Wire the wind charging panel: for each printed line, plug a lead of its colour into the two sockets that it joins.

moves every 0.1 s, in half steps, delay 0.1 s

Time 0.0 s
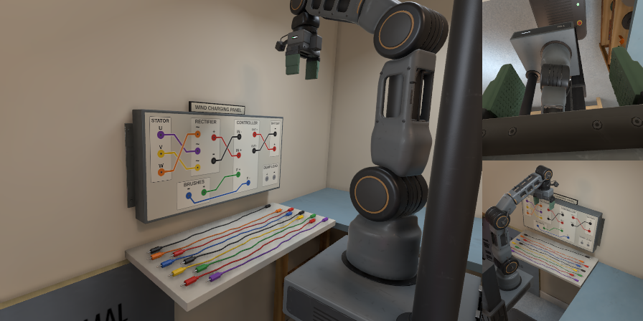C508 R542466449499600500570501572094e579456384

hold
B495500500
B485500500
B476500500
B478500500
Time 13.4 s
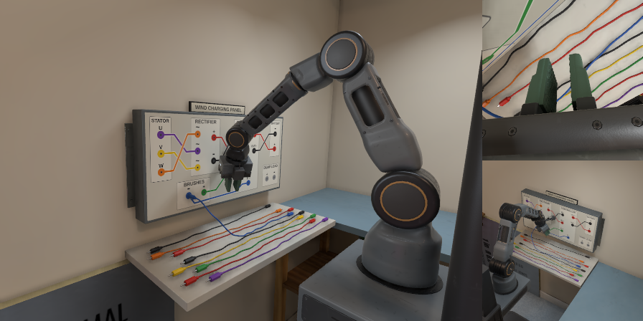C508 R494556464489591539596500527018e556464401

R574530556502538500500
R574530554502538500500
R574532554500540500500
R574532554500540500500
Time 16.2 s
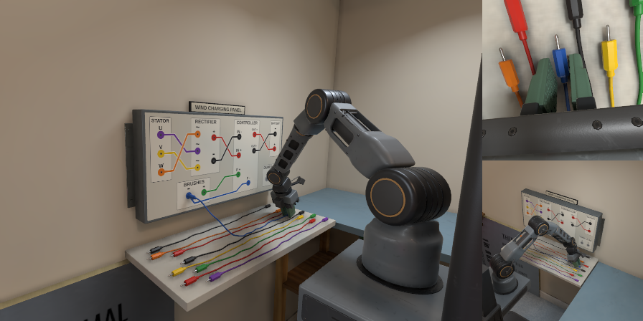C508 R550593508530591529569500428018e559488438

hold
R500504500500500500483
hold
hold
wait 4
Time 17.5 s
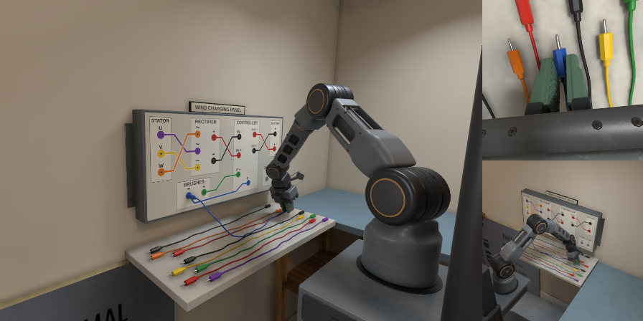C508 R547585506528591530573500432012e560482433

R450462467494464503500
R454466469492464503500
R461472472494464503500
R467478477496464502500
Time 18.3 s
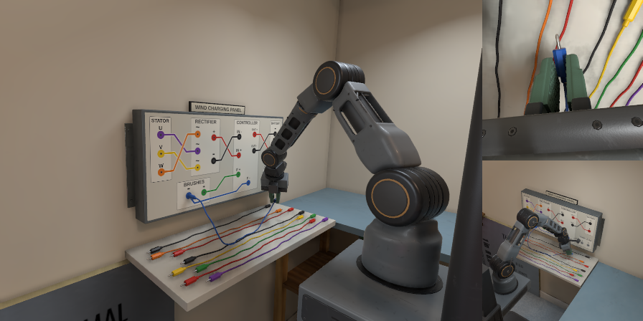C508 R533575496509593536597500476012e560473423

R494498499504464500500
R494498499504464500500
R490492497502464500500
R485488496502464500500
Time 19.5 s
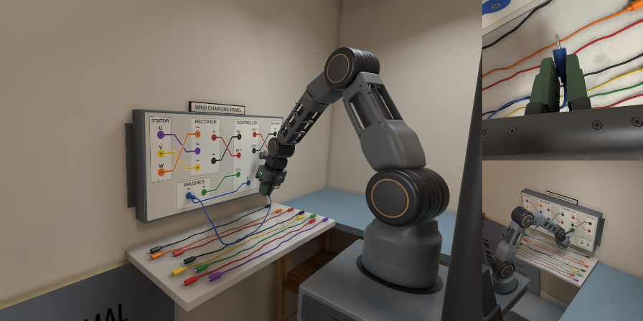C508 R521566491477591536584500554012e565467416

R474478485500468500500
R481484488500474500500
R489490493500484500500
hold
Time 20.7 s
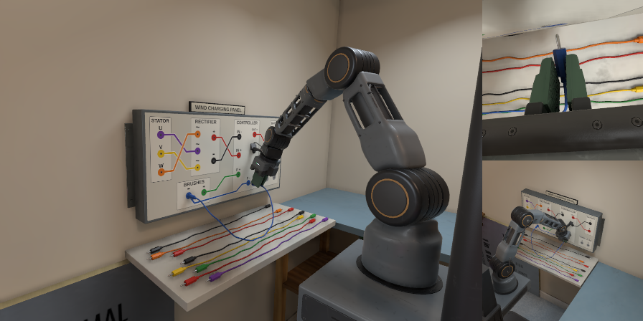C508 R514558493469591529569500573012e565467416

R487500511
R487500513
R486500516
R484500518
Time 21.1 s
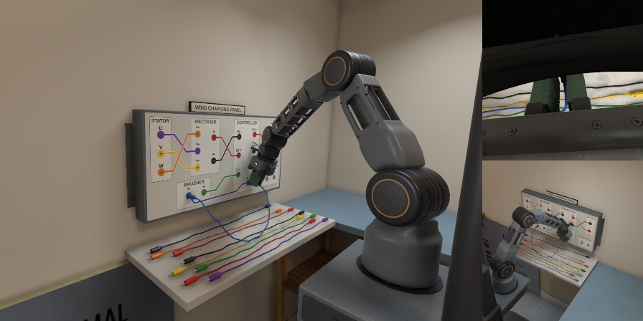C508 R512558495469591528569500573012e564469417

R482500520
R480498522
hold
R486498516
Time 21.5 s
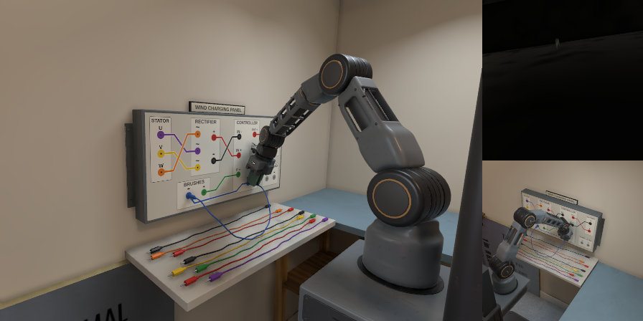C508 R511558496470592527569501573013e562470419

hold
hold
hold
hold
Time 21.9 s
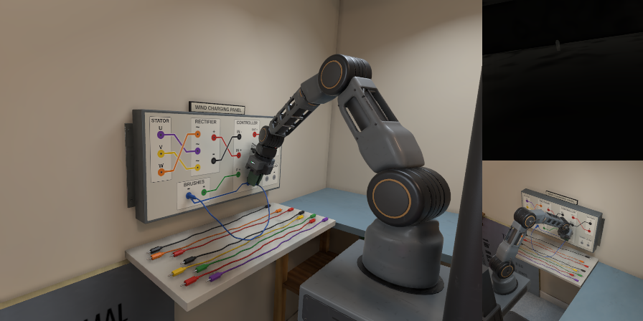C508 R511558496470592527569501573012e562470420

hold
R495498507
R502498500
R504498498
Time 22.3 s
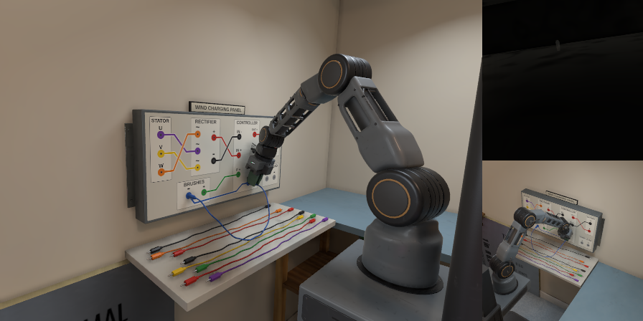C508 R511559496470591528569500573012e562470419

hold
hold
R500498500500500500515
hold
hold
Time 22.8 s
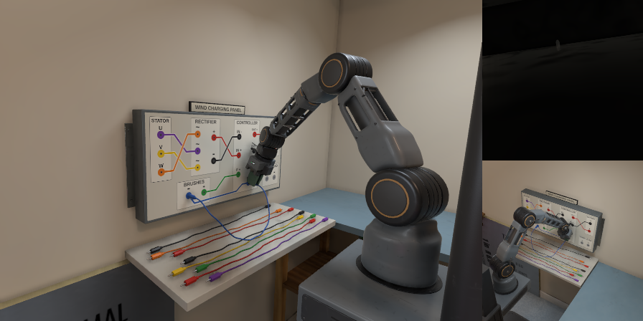C508 R511558496469591529569500573012e563470419

R500498500
R500500500
hold
hold
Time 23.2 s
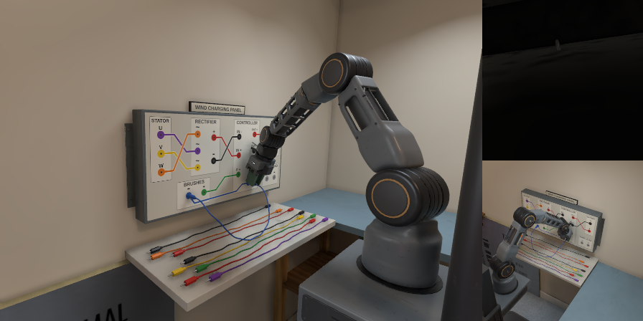C508 R511558496469591529569500573027e563470419

hold
R504504498500502500493
R507508493500504500473
hold
R502502498
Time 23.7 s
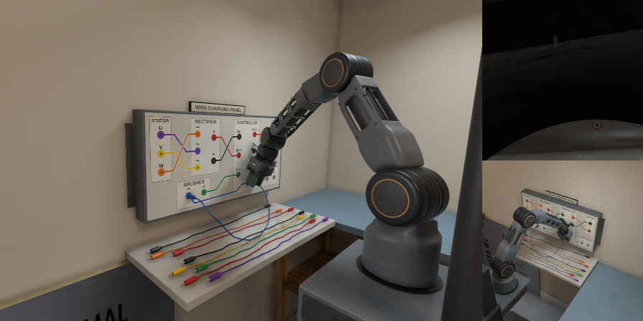C508 R512559495470591530570500571025e563469418

hold
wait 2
R500500502
R495500509
R488500515
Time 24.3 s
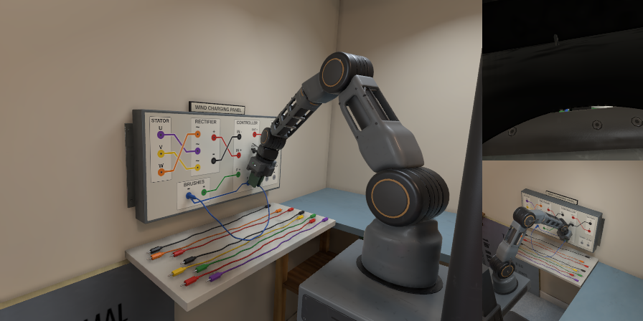C508 R512559495469591530570500572012e563469418

R482500520
R478500522
hold
R486500518
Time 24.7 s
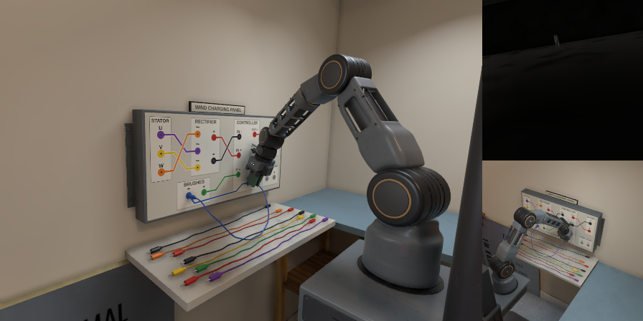C508 R511559496471592528570501572012e562471420

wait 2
R495500509
R502500502
R504500500
hold
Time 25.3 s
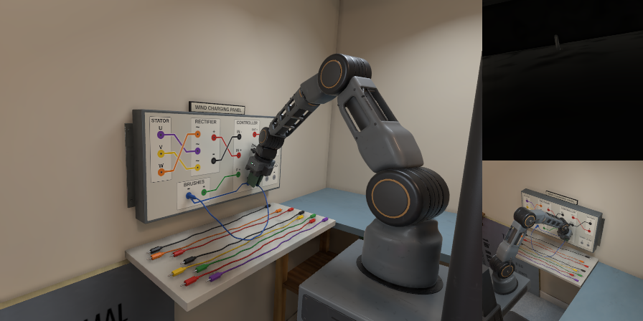C508 R511559496470591529570500572012e562470419

hold
R502500500500500500515
R500500502
hold
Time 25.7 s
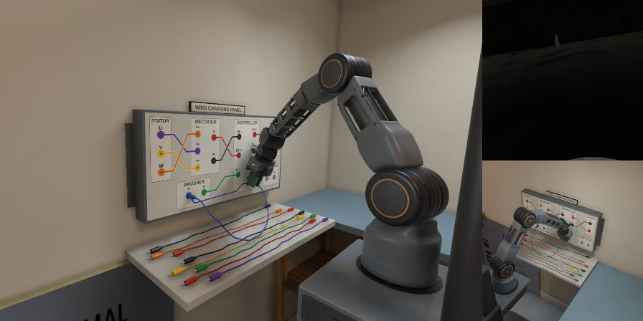C508 R511559496470591529570500572012e562470419

hold
hold
hold
hold
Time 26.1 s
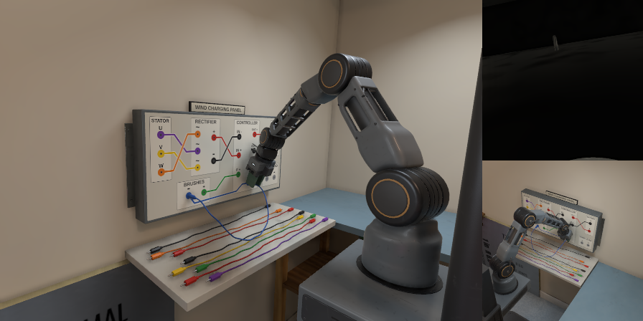C508 R511559496470591529570500572027e562470419

hold
R511474491500502500500
R526452483500506500496
R550448479500518498500
R568464481498530498494
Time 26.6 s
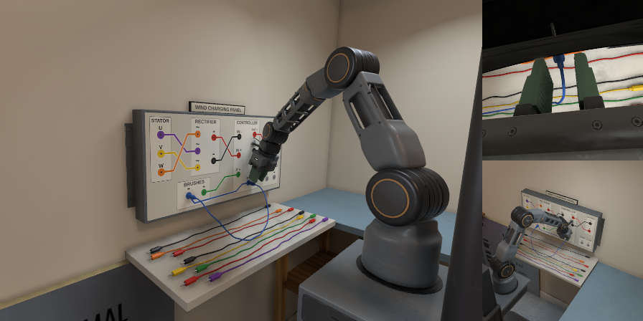C508 R515553494471591530572500569027e565467415

R567484491498536498500
R560500496498540498500
R553514502498540498500
R549520503500540500500
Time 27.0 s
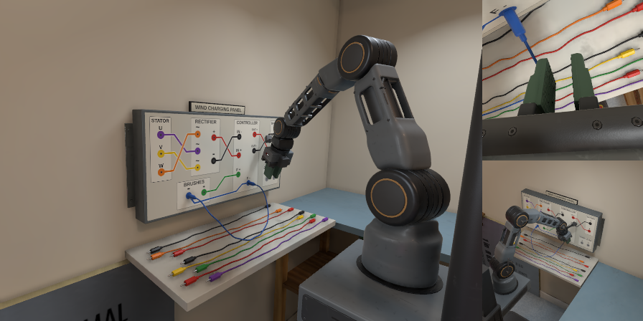C508 R528550492481591536588500547021e570463408

R547524505500538500500
R545524505498538498500
R543526505498540498500
R543528505500540500500
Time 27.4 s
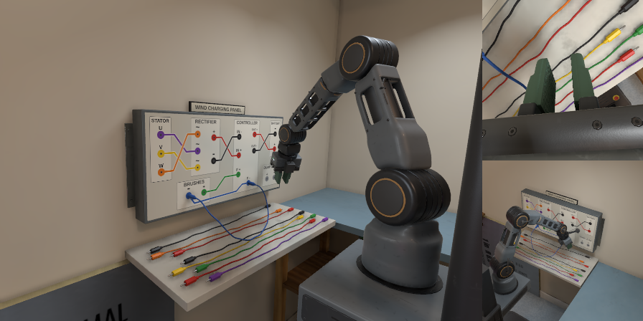C508 R538555493492592539598500520021e571463409

R543528505500540500500
R543528505500540500500
R541530506498540500500
R541532508498540500500
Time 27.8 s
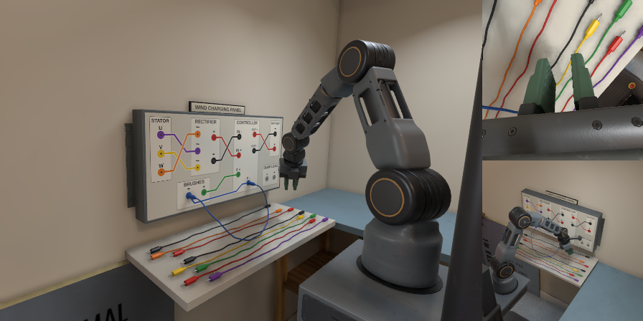C508 R547562494503592539600500491021e571464412

R543532507500540500500
R543532507502538500500
R543534507502538500500
R543538511500540500500
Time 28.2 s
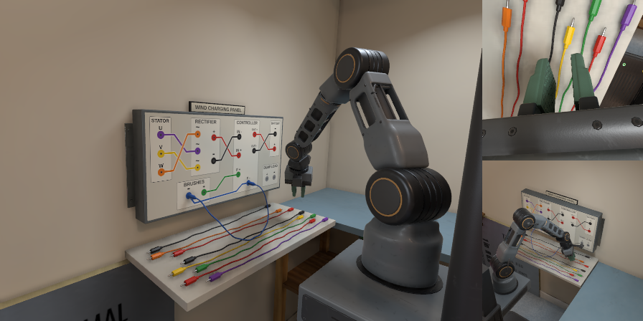C508 R557569496514592536593500463021e571467417

R546544513502540498500
R548548517504538498500
R544548519504534498500
R538544518504528498500
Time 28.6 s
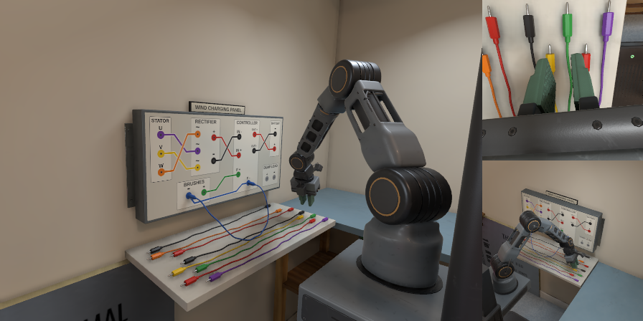C508 R566578499525592532578500438021e571472425

R521528512504516498500
hold
hold
hold
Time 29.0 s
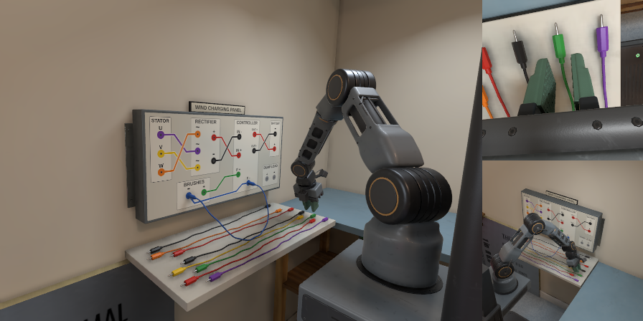C508 R570583501529591531572500430021e571476431

R505516508
R508532515500502500500
R508536515
R505532512
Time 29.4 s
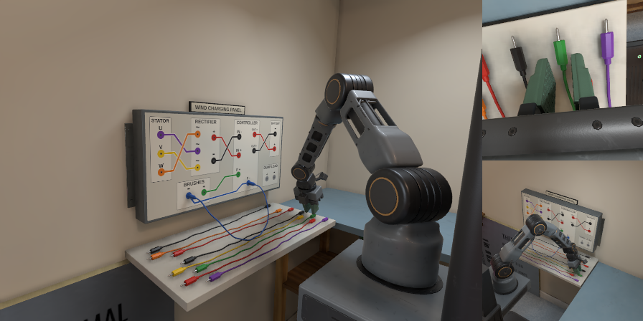C508 R571588503530591530571500430021e571478433

R505528506
R502522504
R500512500
R500504500
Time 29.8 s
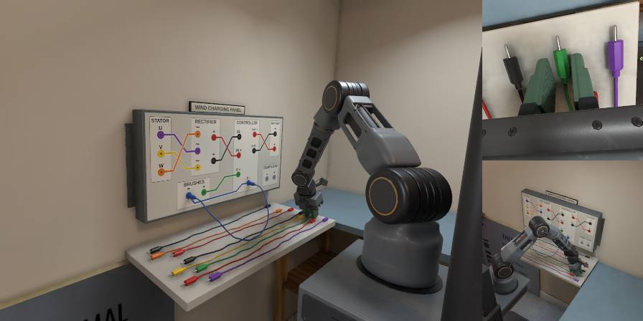C508 R572593505530591530571500430021e571482437

hold
R500504500498500500479
hold
hold
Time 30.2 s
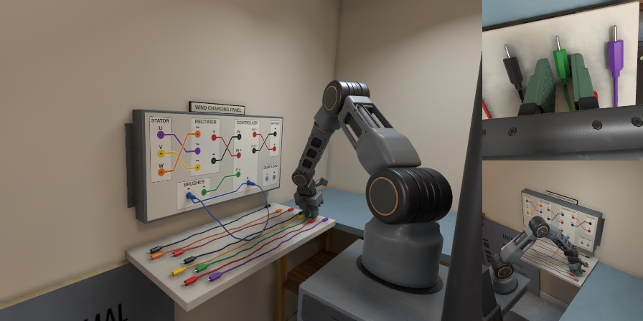C508 R572593505529591530571500430021e571482437

hold
hold
hold
R502504498500500498500
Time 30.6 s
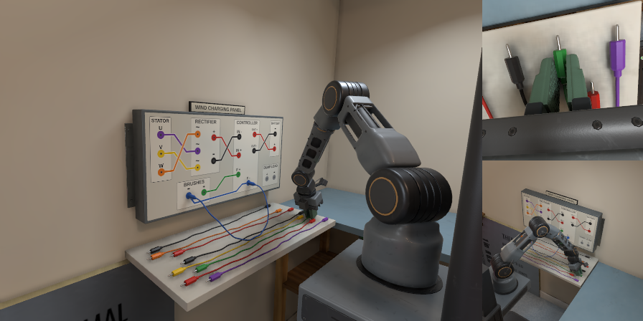C508 R572593505529591530571501430012e571482437

hold
hold
R495474492498498500500
R489444489498492500500
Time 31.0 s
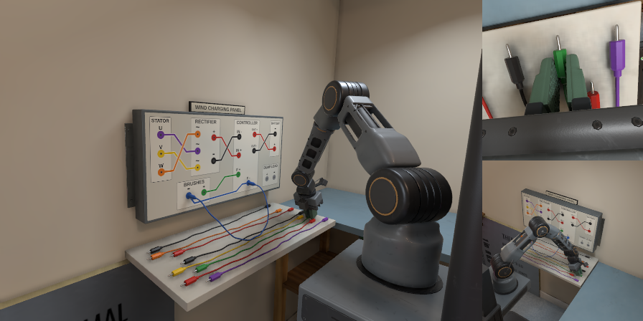C508 R572592505529591530571500430012e571482437

R476430486500480500500
R468438485500468500500
R462444486498462500500
R458446484498460500500
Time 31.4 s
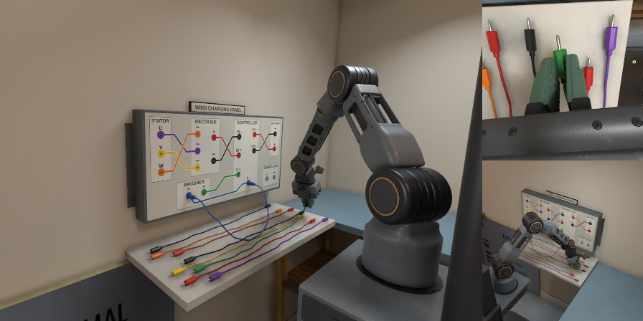C508 R567579502524591535582500443012e571474428

R456450483500462500500
R454452481500462500500
R450454481500462500500
R446456480500462500500
